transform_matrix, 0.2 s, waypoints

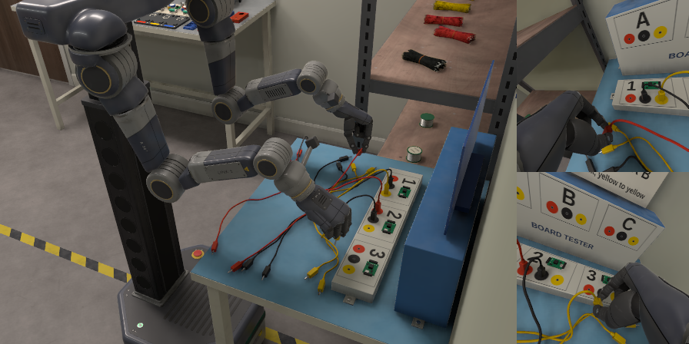R 579 -127 83, 9 24 -97, 98 -17 5, 0, tips 15 36 125, 16 58 126, 6 45 63, -10 43 56, -22 42 51. L 520 205 84, 17 -20 -97, -82 -57 -2, 0, tips 15 -36 125, 16 -58 127, 6 -45 63, -10 -43 56, -22 -42 51. Base. Camera 850 -964 896, -39 70 -59, 89 45 -5
right matrix: 0.156 0.984 0.090 0.579 0.955 -0.174 0.240 -0.127 0.252 0.048 -0.967 0.083; gripper: 0.000; thumb: 0.015 0.036 0.125; index: 0.016 0.058 0.126; middle: 0.006 0.045 0.063; ring: -0.010 0.043 0.056; little: -0.022 0.042 0.051
left matrix: 0.547 -0.821 0.165 0.520 -0.796 -0.571 -0.201 0.205 0.259 -0.022 -0.966 0.084; gripper: 0.000; thumb: 0.015 -0.036 0.125; index: 0.016 -0.058 0.127; middle: 0.006 -0.045 0.063; ring: -0.010 -0.043 0.056; little: -0.022 -0.042 0.051
base: 0.000 0.000 0.000

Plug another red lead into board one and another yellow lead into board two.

right matrix: 0.166 0.979 0.116 0.592 0.905 -0.198 0.378 -0.103 0.393 0.042 -0.919 0.088; thumb: 0.017 0.046 0.121; index: 0.018 0.047 0.123
left matrix: 0.507 -0.823 0.256 0.548 -0.758 -0.567 -0.321 0.200 0.410 -0.031 -0.912 0.087; thumb: 0.018 -0.052 0.119; index: 0.019 -0.041 0.121; little: -0.021 -0.042 0.051
